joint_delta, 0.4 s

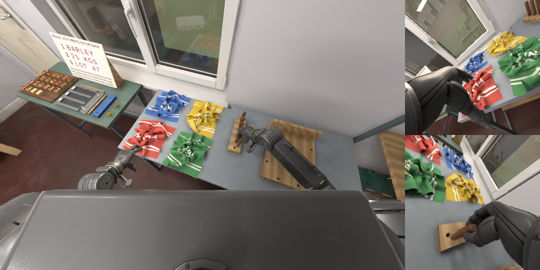R joints -2 41 -26 113 29 -54 11, 424 -201 132, 1 -1 -100, 90 43 0, 11, tips 12 25 104, 20 50 106, 5 48 104, -8 34 51, -18 33 46. L joints -44 17 18 132 35 -43 -14, 307 298 167, 21 -3 -98, -97 13 -21, 81, tips 13 11 103, 20 -89 104, 5 -90 105, -8 -33 56, -18 -33 50. Torso joints 850. Base. Head 0 62. Camera 116 0 761, 47 0 -88, 0 -100 0

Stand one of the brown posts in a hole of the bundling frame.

R419631611482624579504489t502512497i499492497m500496499r500501497l500501497 Lt500500500i500500500m500500500r500500500l500500500 B500500500
